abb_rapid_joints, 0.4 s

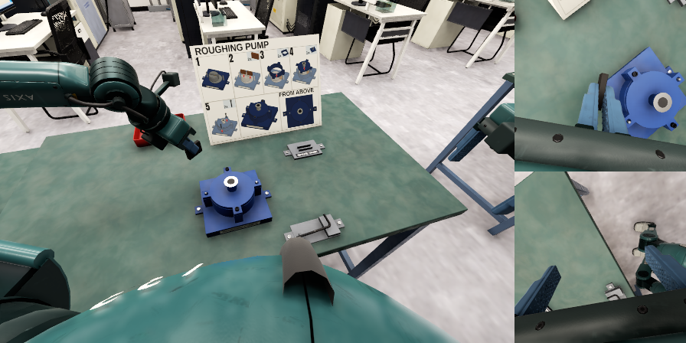R joints 128 68 -123 111 -77 88 -61, 407 -338 195, 0 0 -100, -99 -17 0, 110. L joints 118 65 -124 123 -97 56 35, 450 235 145, 37 -19 -91, -43 -90 2, 7. Torso joints 422. Base. Head 10 49. Camera 106 13 487, 65 11 -75, 17 -99 0
T_ROB_R: MoveAbsJ [127.9,68.2,-122.8,111.1,-76.7,87.8,-60.9], vmax, fine, tool0;
T_ROB_R: g_MoveTo 109.5;
T_ROB_L: MoveAbsJ [118.4,64.5,-123.6,123.1,-97.5,55.6,34.7], vmax, fine, tool0;
T_ROB_L: g_MoveTo 7.0;
Set_torso [422.0];
Set_base [0.0,0.0,0.0];
Set_head [9.7,48.8];

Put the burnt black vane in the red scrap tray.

T_ROB_R: MoveAbsJ [128.0,68.0,-122.7,110.9,-76.5,88.0,-60.9], vmax, fine, tool0;
T_ROB_R: g_MoveTo 110.0;
T_ROB_L: MoveAbsJ [119.8,77.8,-124.3,119.1,-100.4,61.5,34.0], vmax, fine, tool0;
T_ROB_L: g_MoveTo 0.3;
Set_torso [420.1];
Set_base [0.1,0.1,0.0];
Set_head [9.8,48.7];
